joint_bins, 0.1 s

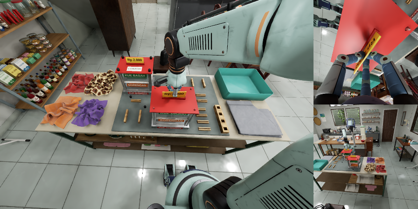R joints -24 4 107 -10 61 29, 392 141 1096, 6 -7 -100, 100 -1 6, 0, tips 0 -10 146, 5 4 146, -5 4 146. Torso joints 270. Base. Camera 43 213 1507, 55 3 -84, 5 -100 0

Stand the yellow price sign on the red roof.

132 131 125 134 131 121 35 128 128 128 128 128 128 128 128 128 128 128 128 128
